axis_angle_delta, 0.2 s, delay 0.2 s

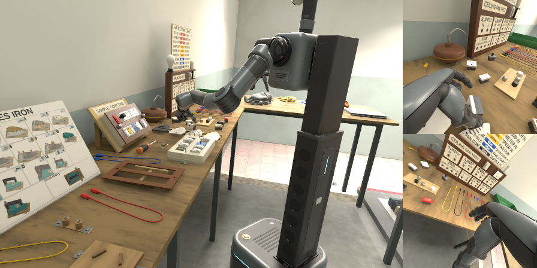R 541 -302 231, -2 0 -100, 94 34 -2, 96, tips 17 -13 122, 29 106 123, 6 107 125, -18 107 121. L 536 292 70, 4 -65 -76, -98 -18 10, 44, tips 17 -5 124, 27 -88 125, 6 -44 75, -13 -40 67. Base. Camera -713 1158 463, 76 -58 -30, -60 -80 6

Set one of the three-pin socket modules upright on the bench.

right position: 0.0 0.0 0.0; thumb: 0.0 0.0 0.0; index: 0.0 0.0 0.0; middle: 0.0 0.0 0.0; ring: 0.0 0.0 0.0
left position: 0.0 0.0 -2.5; rotation: 0.30 -0.75 0.59 0.1; gripper: 4.4; thumb: 0.0 0.0 0.0; index: 0.0 0.0 0.0; middle: 0.0 -0.1 0.0; ring: 0.0 -0.1 0.0
base: 0.0 0.0 0.0
